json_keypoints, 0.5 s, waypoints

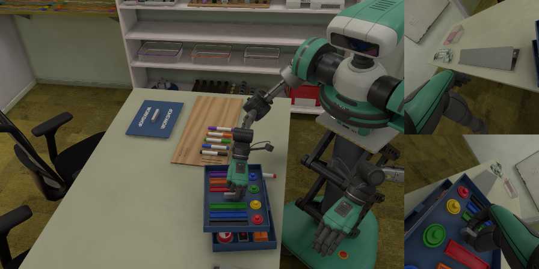R 566 -83 119, 16 -13 -98, 63 77 0, 6, tips 15 37 124, 24 58 126, 6 58 125, -10 42 56, -22 41 51. L 552 294 246, 1 0 -100, -100 0 -1, 96, tips 15 12 123, 21 -106 124, 4 -106 125, -13 -107 122, -28 -104 102. Base. Camera 1216 642 1196, -45 -63 -63, -78 62 -6
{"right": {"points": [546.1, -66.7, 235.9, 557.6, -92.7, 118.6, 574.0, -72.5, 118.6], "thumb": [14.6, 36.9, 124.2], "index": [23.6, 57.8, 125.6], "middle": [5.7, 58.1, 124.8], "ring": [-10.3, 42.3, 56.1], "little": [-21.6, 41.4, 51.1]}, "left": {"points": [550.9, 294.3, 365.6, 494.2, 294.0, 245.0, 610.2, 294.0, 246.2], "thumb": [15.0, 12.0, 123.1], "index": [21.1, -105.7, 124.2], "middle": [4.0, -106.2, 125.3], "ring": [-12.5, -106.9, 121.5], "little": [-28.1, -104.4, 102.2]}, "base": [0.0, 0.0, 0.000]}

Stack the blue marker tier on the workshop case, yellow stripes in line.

{"right": {"points": [535.6, -45.7, 221.6, 549.7, -68.3, 104.2, 561.9, -52.5, 104.3], "thumb": [16.8, 56.9, 116.7], "index": [21.8, 47.9, 121.9], "middle": [5.3, 49.9, 120.8], "ring": [-10.6, 42.5, 55.9], "little": [-21.1, 41.4, 51.0]}, "left": {"points": [550.4, 294.1, 365.9, 493.7, 293.8, 245.3, 609.7, 293.7, 246.6]}, "base": [0.1, 0.0, 0.000]}
